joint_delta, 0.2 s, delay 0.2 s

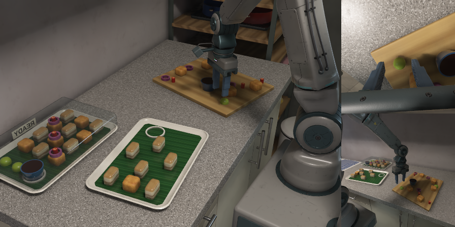R joints -12 16 -42 123 14 46 -96, 414 -162 76, -1 0 -100, 85 -52 -1, 49. Torso joints 518. Camera -81 850 682, 48 -70 -53, -83 -57 0

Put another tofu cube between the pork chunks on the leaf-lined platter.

R591560485440551520415500
